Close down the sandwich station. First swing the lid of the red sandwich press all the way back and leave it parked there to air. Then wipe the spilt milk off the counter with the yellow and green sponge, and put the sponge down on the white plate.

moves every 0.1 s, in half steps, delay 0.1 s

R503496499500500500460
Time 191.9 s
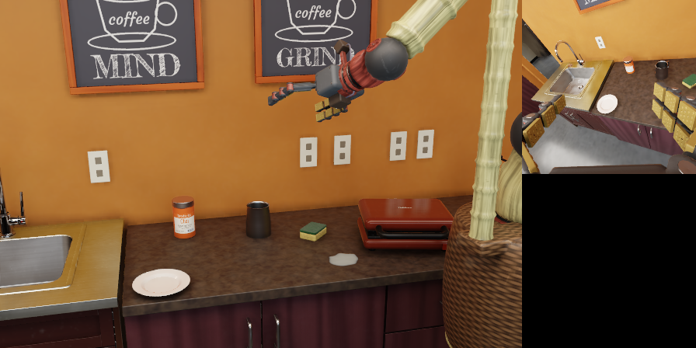C517 R520555567440544566580529553132e642459538

R508500501499502502460
R515506506499504502460
R529518515498510506500
R541530526495518509460
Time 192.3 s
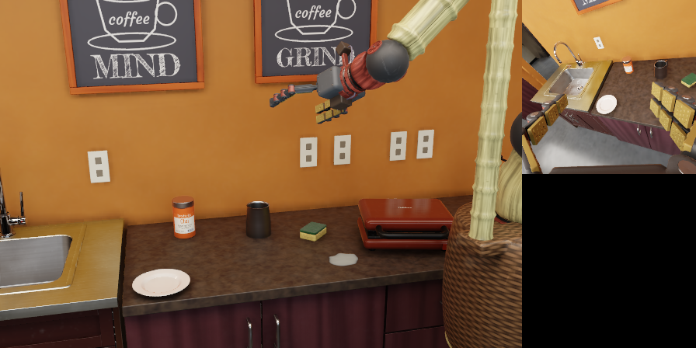C517 R522557569441544568581531550120e642460538

R554544537491524512460
R566554546491528514460
R573560551490532515460
R578564555490534515460
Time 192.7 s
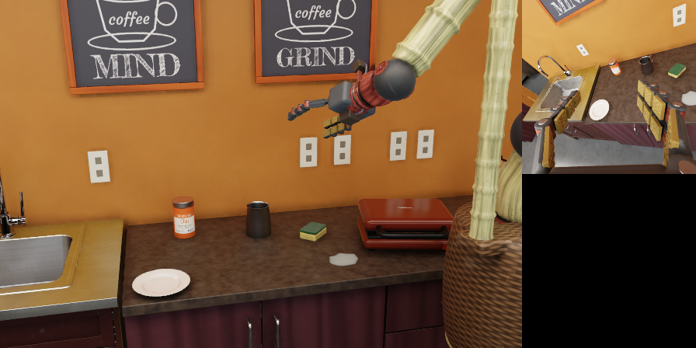C517 R534568579451544575585542531084e639462538

R577564552490534515460
R577564552490534515464
R577564552490534515500
R578564553488534515500
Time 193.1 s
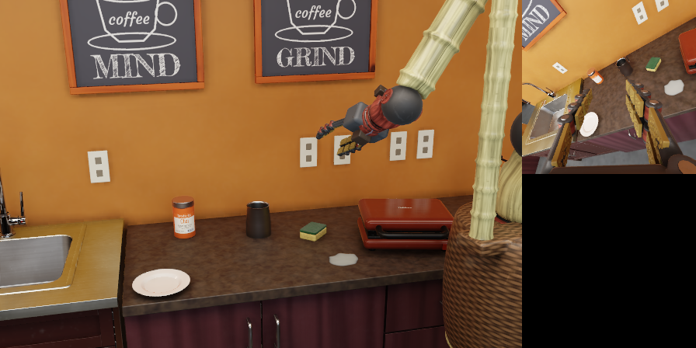C517 R550582590465545582584554507047e633465538

R577564552488534515500
R577562552490534515500
R577562552490534515500
R577564552490532515500
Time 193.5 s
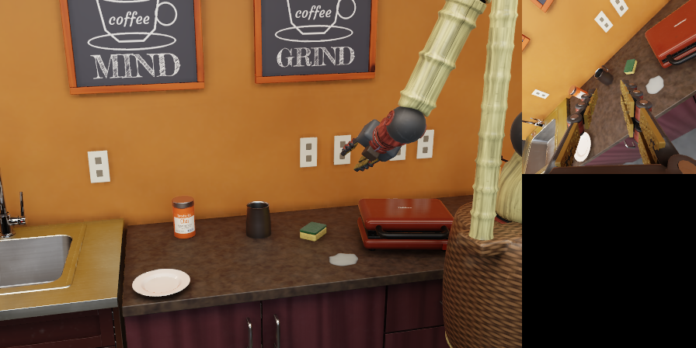C517 R565596602480548585576562483039e627470541

R575564551490532515500
R577564550488534515500
R575564550487534517500
R575564551489534517500
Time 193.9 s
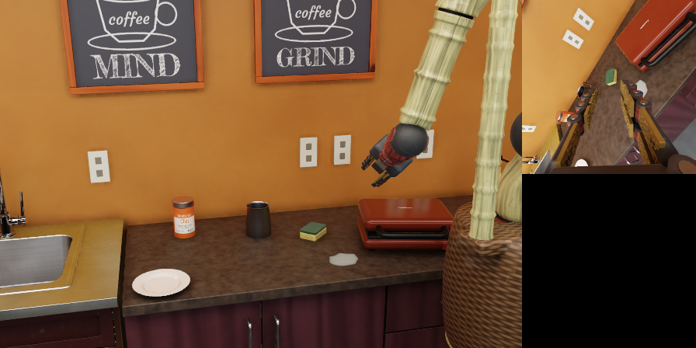C517 R580611613494554584562568461039e621476547

R575566551490532515500
R573566551490532515500
R571568550488532515500
R568570551487534517500
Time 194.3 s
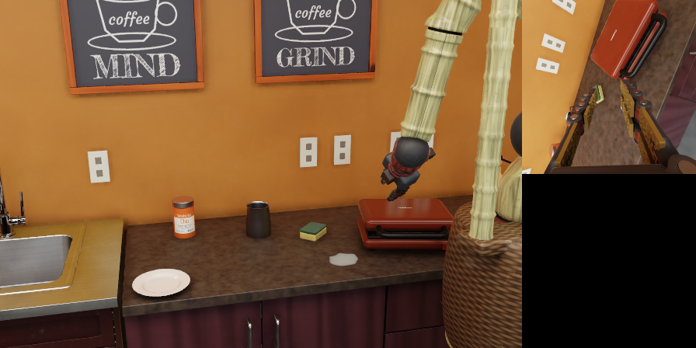C517 R595625624507560579542570443039e617484557

R568570551489534517500
R566572551490532515500
R563574549490532515500
R556576549490532515500e492548578
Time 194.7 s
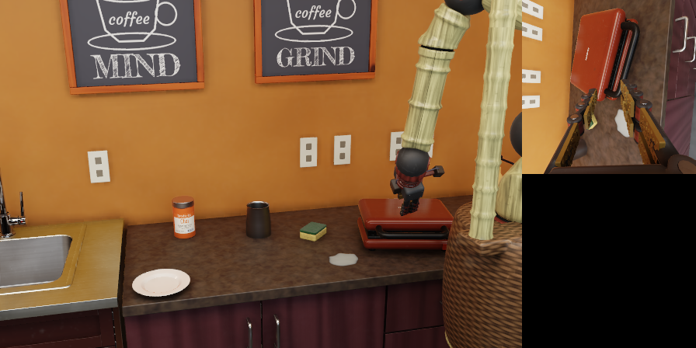C517 R608642635518568571519569430039e616493570

R547572545490530515500
R535564539491524514500
R522548527494518511500
R514530514496510505500
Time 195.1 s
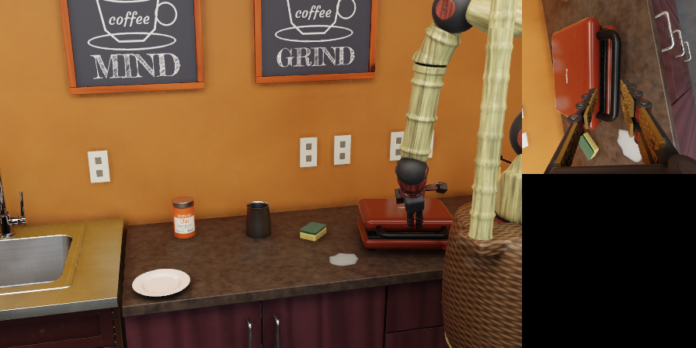C517 R616656644524574563498565424039e615503582

R507514505499506504500
R502502501499502502500
hold
hold
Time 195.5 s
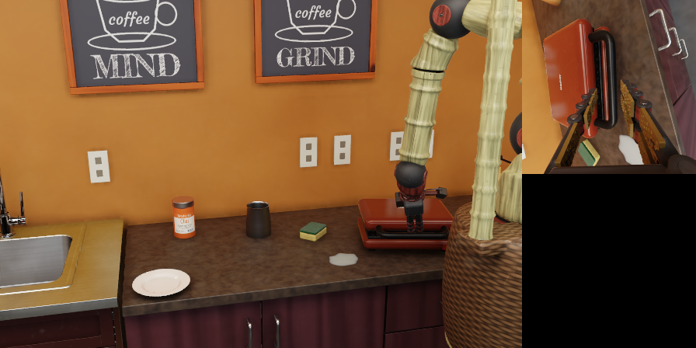C517 R616658645524575561496564423039e615504584

hold
hold
hold
R504494500
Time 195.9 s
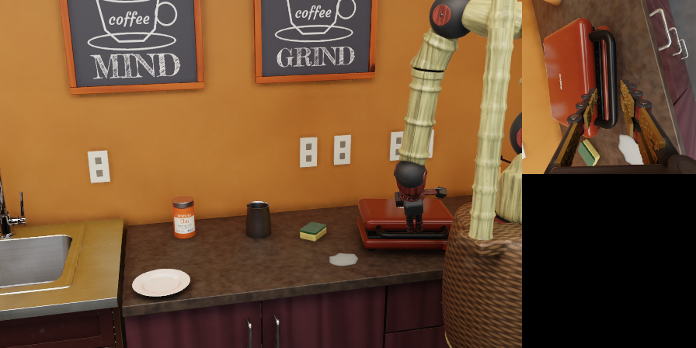C517 R616658645524575561496564423039e615504584

hold
hold
hold
R504504501
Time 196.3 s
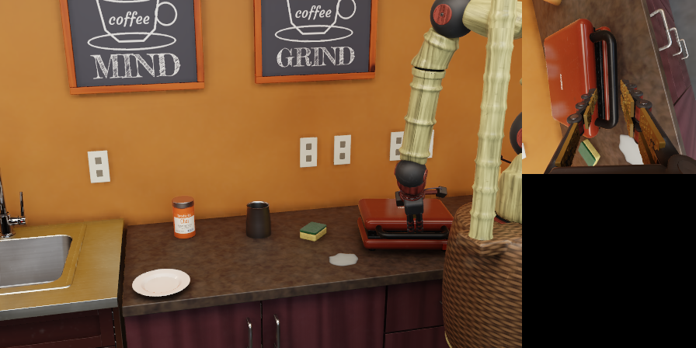C517 R617657645524575561496564423039e615504584

R504514506
R508528514
R511540523
R515546529
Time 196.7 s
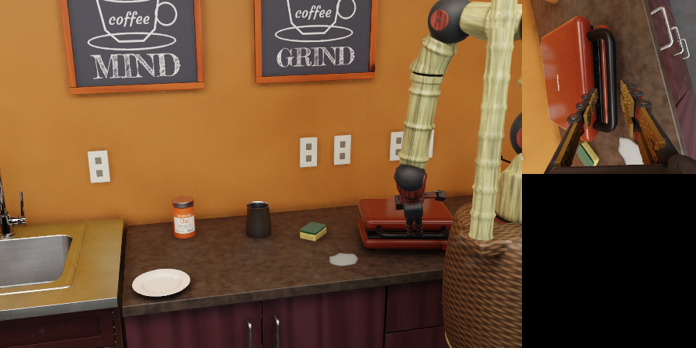C517 R617663648525575561496564423039e614510588

R516546532
R516542532
R515536529500500500484
R513526522
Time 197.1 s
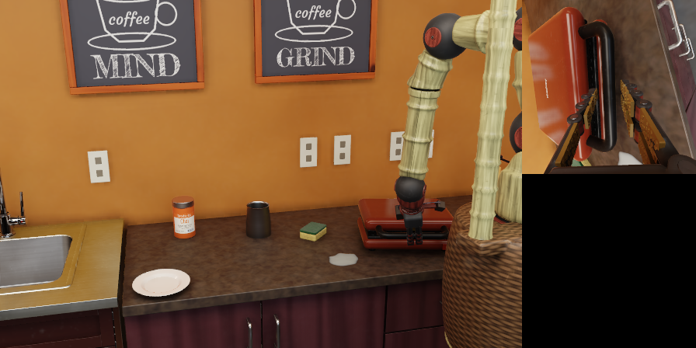C517 R620673655525575561496564423039e615519595

R508516512
R507506505
hold
R503496499
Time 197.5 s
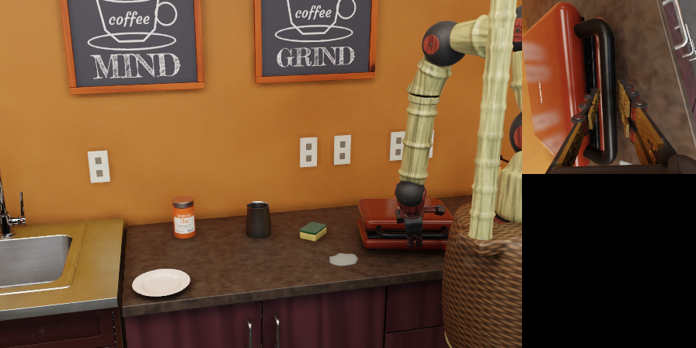C517 R621676657525575561496564423023e615521597

R501494498
R501488498
R502478501
R503458503497500501500
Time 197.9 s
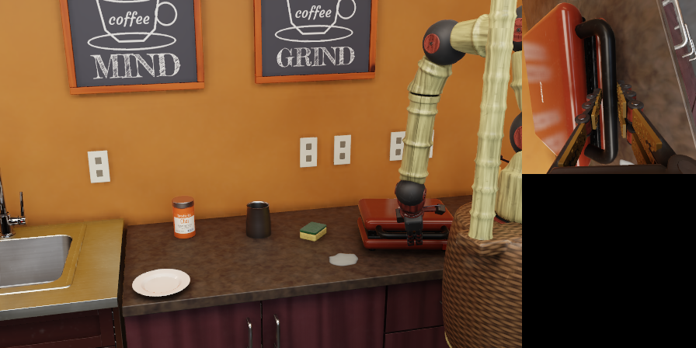C517 R621674657525575561496564423024e616520596

R502436507497500501500
R503412516496500500500
R502398524494500500500
R502388535494500500500
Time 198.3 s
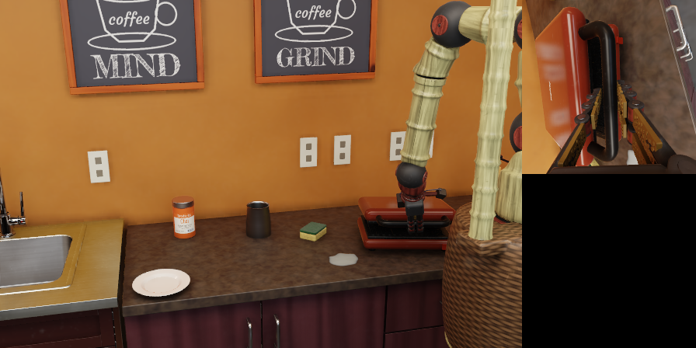C517 R621659658525578557495560420024e620505592

R503388544494498500500
R503390555494498500500
R504392563493500502500
R506398570494500500500
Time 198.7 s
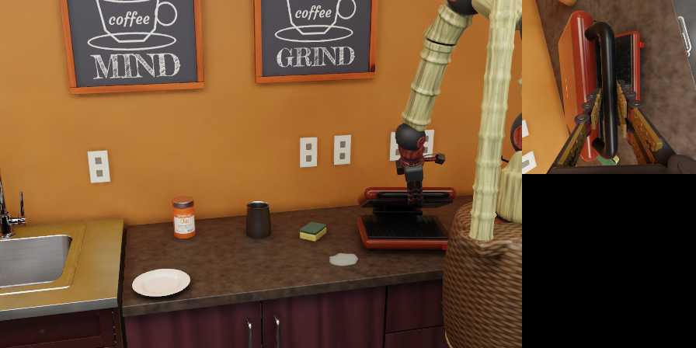C517 R621637668524582552495555417024e627487590

R505404577494500500500
R506410581494500500500
R508416588493500502500
R510424593494498500500
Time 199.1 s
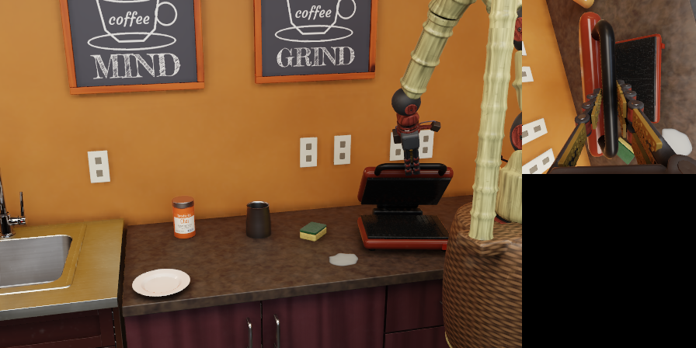C517 R622619684524585547495550413023e630477593

R510432598494498500500
R511442602494500500500
R509450606493500502500
R511458609493500502500
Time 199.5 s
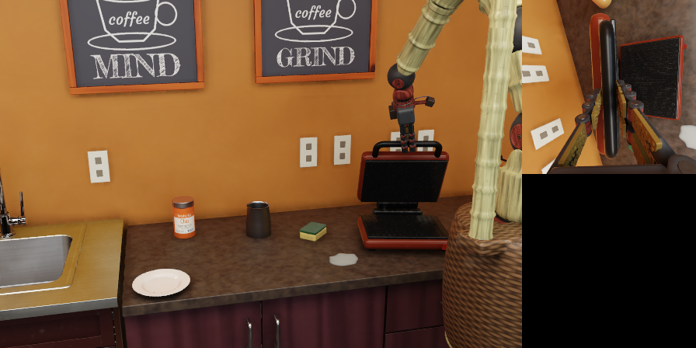C517 R623608705524588542495544410023e632477601

R511466609494498500500
R510476604494498500500
R510484598496500500500
R510492587496500500500
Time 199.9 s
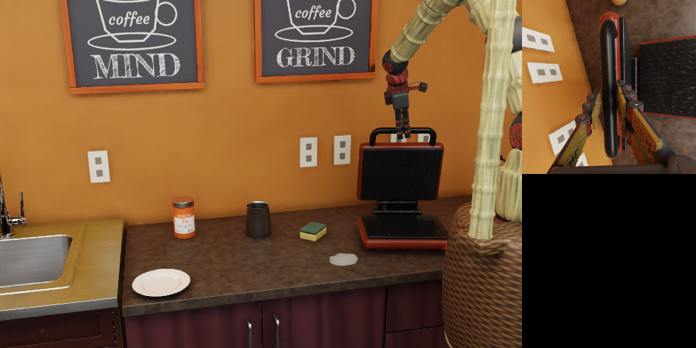C517 R624603727523590536495538408023e632486615

R510498576496500500500
R506500564
R506502553499500502527
R506500536
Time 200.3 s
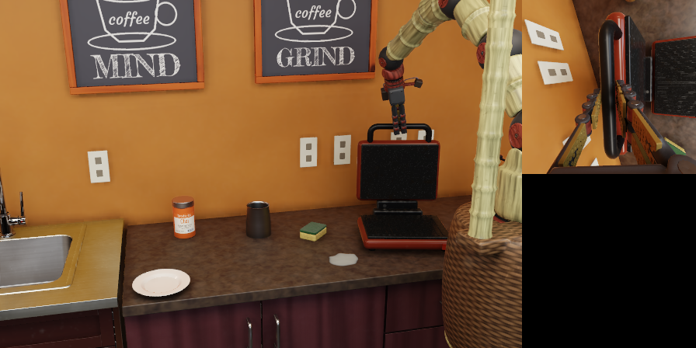C517 R625604743523592533494535407023e632496625

R505500521500498500500
R502498507
hold
hold
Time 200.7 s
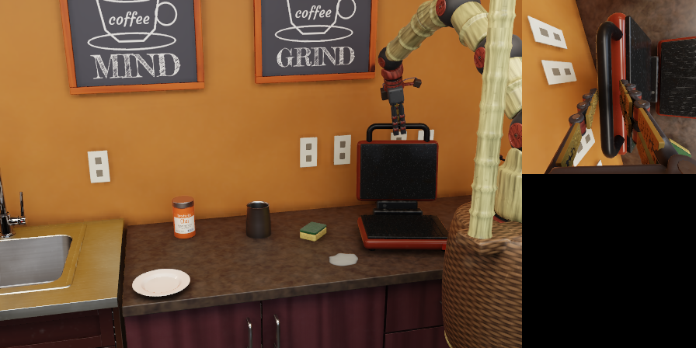C517 R626604746523592533495535406043e632499627

hold
hold
hold
R500488496
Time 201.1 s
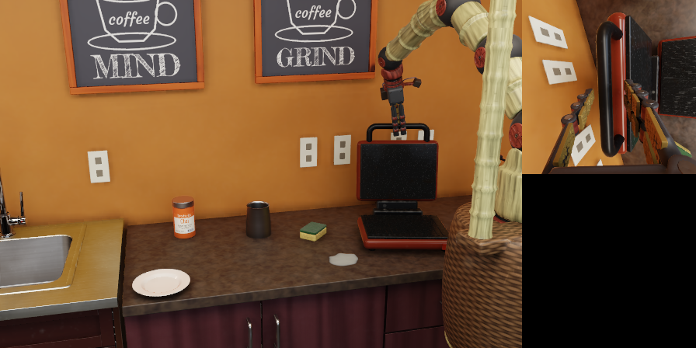C517 R626604746523592533495535406050e632499627

R497474490500500500540
R490452481501498498500
R483436472499494497500
R467436456496488492500
